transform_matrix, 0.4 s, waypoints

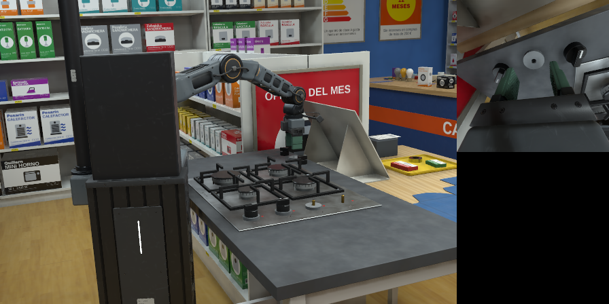R 428 -493 57, 0 0 -100, -98 -20 0, 57. Base. Camera -1466 -247 470, 98 0 -22, -1 -100 -5
matrix: 0.200 -0.980 -0.002 0.428 -0.980 -0.200 0.004 -0.493 -0.004 0.001 -1.000 0.057; gripper: 0.057
base: 0.000 0.000 0.000

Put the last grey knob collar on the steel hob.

matrix: 0.200 -0.980 -0.001 0.427 -0.980 -0.200 0.004 -0.492 -0.004 0.000 -1.000 0.014
base: 0.000 0.000 -0.001
